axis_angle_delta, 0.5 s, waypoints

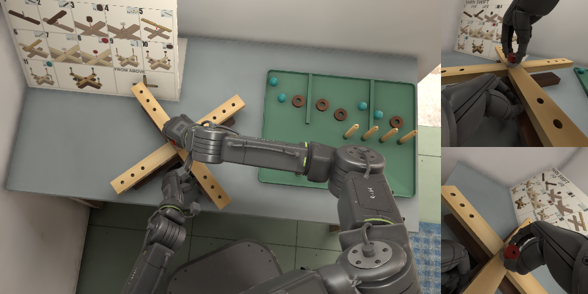R 484 -51 100, 1 2 -100, 91 41 1, 23, tips 12 21 104, 20 56 105, 5 58 105, -8 35 47, -18 35 43. L 402 -52 33, 15 -68 -71, -98 -20 0, 0, tips 15 -33 104, 14 -44 104, 6 -37 61, -8 -34 55, -18 -33 49. Base. Camera 186 -37 1130, 23 -10 -97, -40 -92 0

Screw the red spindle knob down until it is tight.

right position: 0.1 -0.1 0.1; rotation: 0.00 -0.02 -1.00 24.0; gripper: 0.8; thumb: 0.3 1.9 -0.6; index: -0.1 -0.9 -0.3; middle: 0.0 -0.9 -0.3; ring: 0.0 0.0 0.0; little: 0.0 0.0 0.0
left position: 0.0 0.0 -0.4; rotation: 0.77 0.63 -0.02 0.4; thumb: -0.3 0.2 0.0; index: -0.1 -0.2 0.1; middle: 0.0 0.0 0.0; ring: 0.0 0.0 0.0; little: 0.0 0.0 0.0
base: 0.0 0.0 0.0
